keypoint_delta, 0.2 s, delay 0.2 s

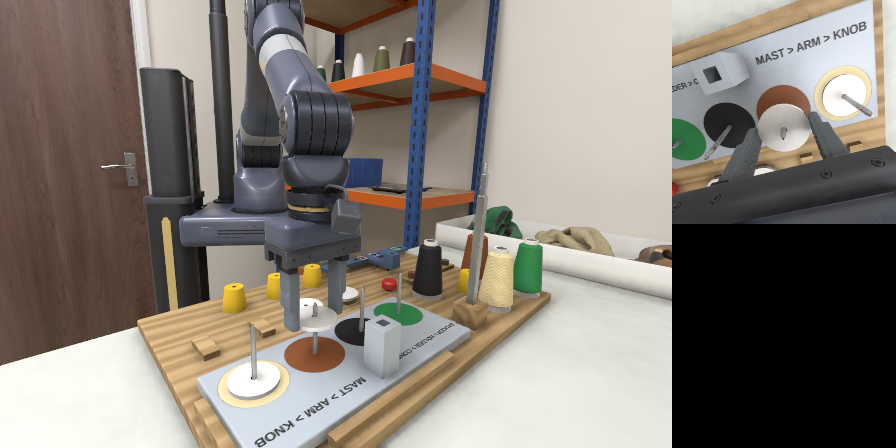R -24 191 376, 0 100 0, -75 0 -66, 57. Base. Camera 284, 0 21 98, 100 -2 0

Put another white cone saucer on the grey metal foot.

R500546500495500495504500503 B500500500
